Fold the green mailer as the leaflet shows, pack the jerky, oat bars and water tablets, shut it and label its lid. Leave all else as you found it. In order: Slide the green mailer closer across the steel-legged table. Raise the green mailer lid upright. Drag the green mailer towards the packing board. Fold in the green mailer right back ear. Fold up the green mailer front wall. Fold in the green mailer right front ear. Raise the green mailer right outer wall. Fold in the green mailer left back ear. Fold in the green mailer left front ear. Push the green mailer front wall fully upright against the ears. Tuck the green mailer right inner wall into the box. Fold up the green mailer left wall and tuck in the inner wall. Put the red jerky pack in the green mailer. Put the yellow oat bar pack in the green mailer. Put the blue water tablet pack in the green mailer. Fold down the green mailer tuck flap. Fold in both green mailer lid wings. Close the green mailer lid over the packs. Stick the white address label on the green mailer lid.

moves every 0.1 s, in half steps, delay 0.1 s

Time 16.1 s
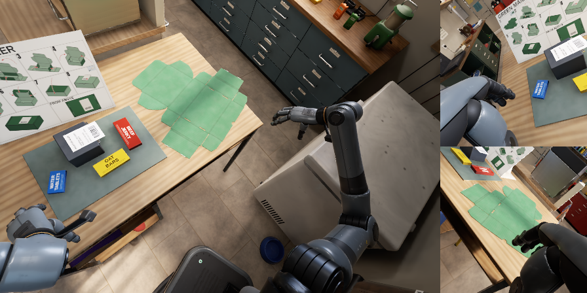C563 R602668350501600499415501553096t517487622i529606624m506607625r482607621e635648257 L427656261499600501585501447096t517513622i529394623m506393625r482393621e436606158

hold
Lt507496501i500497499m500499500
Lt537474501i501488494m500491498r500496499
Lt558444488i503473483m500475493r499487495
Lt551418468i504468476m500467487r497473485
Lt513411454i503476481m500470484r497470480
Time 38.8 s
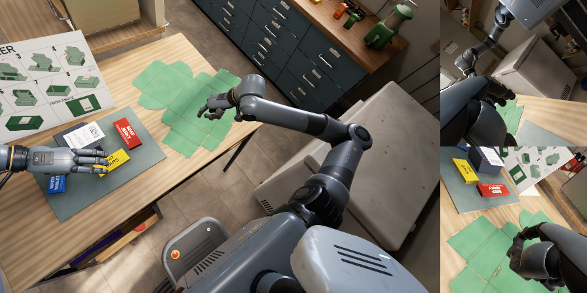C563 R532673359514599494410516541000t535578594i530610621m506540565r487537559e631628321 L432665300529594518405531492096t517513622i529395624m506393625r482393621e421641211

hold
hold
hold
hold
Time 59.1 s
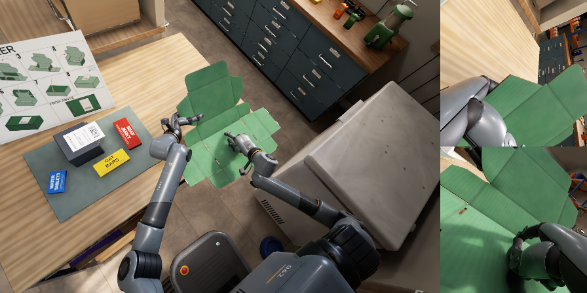C563 R559717350484594531460465585000t535578594i530610620m506540565r487537559e646674259 L515679364584504555549450429060t517491624i527416624m506414625r484414621e479673228

L557480428543506542500
L557494428541504544500m500501500
L556506430541502544500i500501501r500502500
L557518428539502547500i500500501
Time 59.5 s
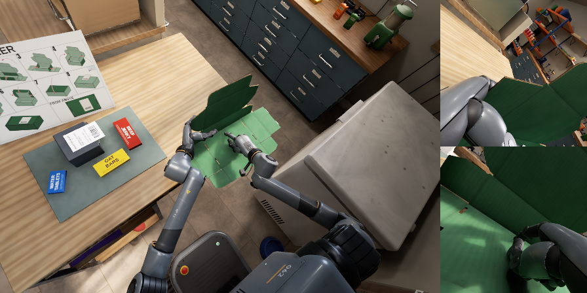C563 R559717350484594531459465584000t535578594i530612620m506540565r487537559e646674259 L527676348582515555556492418059t517491624i527417624m506414625r484413621e488685213

L556528430536500547500i500499500r500503500
L550538440531498543500i500498500
L542542449527496536500r500504500
Ri499493502 L526530470516498522500i500499500
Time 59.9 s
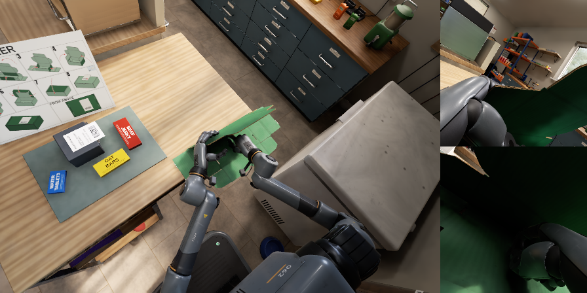C563 R559717350484594531459465585000t535578594i530612620m506540565r487537559e646674259 L538682334574527561553532421060t517491624i527416625m506415625r484413621e503692198

L507512492r500504500
L480486525489502482500r500504500
Ri499492503 L461466551473504464500
L449466567466506454500e412466574
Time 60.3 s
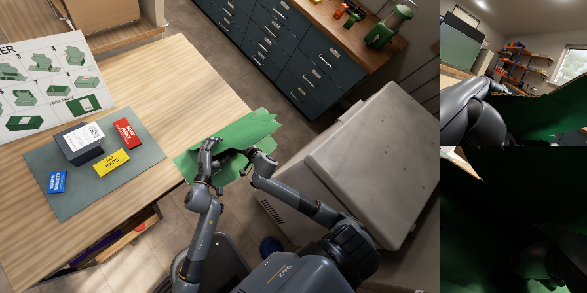C563 R559717350484594531459465585000t535578594i530612620m506540565r487537559e646674259 L538682335575526561553530421060t517491624i527415625m506415625r484416621e498691202

Ri499491503 L446476575463504452500e419456578
Ri499491503 L444482576461500453500r500501500e434452575
L444488576460498455500t500498500i500502500m500502500e445450572
L444502576457496455500t500495500e457444571
